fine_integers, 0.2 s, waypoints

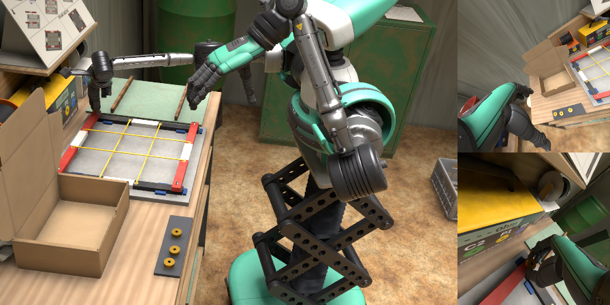R 699 -279 920, 0 0 -100, 16 -99 0, 17, tips 15 32 124, 24 63 125, 6 63 124, -10 43 56, -22 42 51. L 413 323 1268, 0 0 -100, -100 0 0, 96, tips 15 12 123, 21 -106 124, 4 -106 125, -13 -107 122, -28 -104 102. Base. Camera 589 1151 1701, -20 -81 -55, -98 18 9
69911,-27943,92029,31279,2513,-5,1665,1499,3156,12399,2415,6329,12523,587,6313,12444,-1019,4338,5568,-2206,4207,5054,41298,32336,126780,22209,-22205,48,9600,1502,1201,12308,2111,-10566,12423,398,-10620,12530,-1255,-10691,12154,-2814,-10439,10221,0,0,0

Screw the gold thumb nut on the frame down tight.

69935,-27937,92086,31251,2854,-7,1799,1498,3003,12400,2399,6424,12530,586,6414,12445,-1023,4306,5563,-2146,4135,5106,41268,32326,126788,22210,-22205,48,9600,1502,1201,12308,2111,-10566,12423,398,-10620,12530,-1255,-10691,12154,-2814,-10439,10221,8,-3,-1
